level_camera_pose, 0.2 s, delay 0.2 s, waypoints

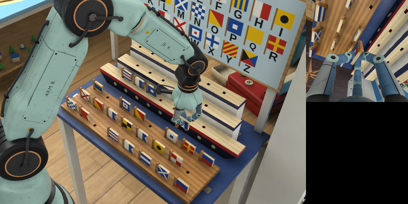R 118 827 788, 2 100 7, 67 -6 74, 3, tips 0 -13 145, 5 6 143, -5 6 143. Base. Camera 1733, 2 69 72, 100 -2 0
R530707447502600507567494574003t500500500i500500500m500500500 B500500500

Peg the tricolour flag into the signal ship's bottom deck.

R522709471501600509567492574005t500518490i483488487m517488487
